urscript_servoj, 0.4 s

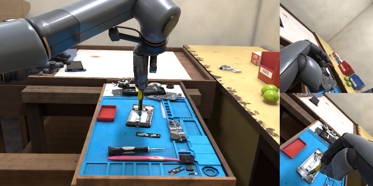R joints 66 33 -28 55 84 -81 -50, 725 -152 129, 3 7 -100, 31 95 8, 4, tips 16 35 123, 24 56 125, 6 54 125, -14 43 56. L joints 121 15 -127 114 -145 100 60, 549 23 160, 89 -45 -2, -45 -89 -5, 43, tips 17 -17 124, 26 -76 125, 6 -76 125, -13 -40 67. Torso joints 495. Camera 451 -746 353, 39 85 -36, 91 -40 3
servoj([1.1433, 0.5734, -0.4824, 0.9519, 1.4649, -1.4159, -0.8733]) # right
rq_move(245) # right
set_thumb([0.016, 0.035, 0.123]) # right
set_index([0.024, 0.056, 0.125]) # right
set_middle([0.006, 0.054, 0.125]) # right
set_ring([-0.014, 0.043, 0.056]) # right
servoj([2.1190, 0.2556, -2.2139, 1.9905, -2.5327, 1.7503, 1.0432]) # left
rq_move(141) # left
set_thumb([0.017, -0.017, 0.124]) # left
set_index([0.026, -0.076, 0.125]) # left
set_middle([0.006, -0.076, 0.125]) # left
set_ring([-0.013, -0.040, 0.067]) # left
set_torso([0.495])

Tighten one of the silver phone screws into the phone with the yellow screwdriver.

servoj([1.3056, 0.4864, -0.4911, 0.6161, 1.5272, -1.5314, -1.1857]) # right
rq_move(255) # right
set_thumb([0.018, 0.046, 0.120]) # right
set_index([0.024, 0.049, 0.122]) # right
set_middle([0.006, 0.049, 0.122]) # right
servoj([2.1195, 0.2537, -2.2122, 1.9893, -2.5316, 1.7510, 1.0410]) # left
set_ring([-0.013, -0.040, 0.066]) # left
